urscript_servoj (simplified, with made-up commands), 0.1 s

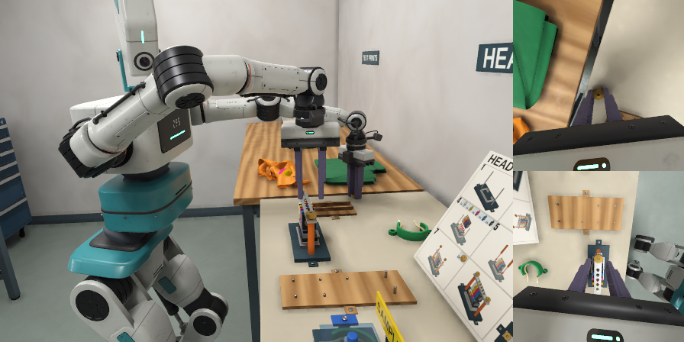R joints 121 18 -116 80 -59 82 139, 508 -95 175, 0 0 -100, -100 -6 0, 37. L joints 94 20 -123 31 -60 77 44, 643 311 15, 0 0 -100, 60 -80 0, 23. Torso joints 295. Base. Camera 544 -896 489, -19 93 -30, 98 18 -6
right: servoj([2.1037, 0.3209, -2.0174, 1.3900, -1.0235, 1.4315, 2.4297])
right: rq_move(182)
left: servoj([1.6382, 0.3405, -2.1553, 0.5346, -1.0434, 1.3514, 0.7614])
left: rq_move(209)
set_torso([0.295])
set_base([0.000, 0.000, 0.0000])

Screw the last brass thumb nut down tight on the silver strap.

right: servoj([2.1182, 0.3443, -2.0236, 1.4314, -1.0394, 1.4160, 2.4440])
left: servoj([1.6450, 0.3440, -2.1558, 0.5443, -1.0446, 1.3527, 0.7664])
left: rq_move(255)
set_base([0.000, 0.000, 0.0002])
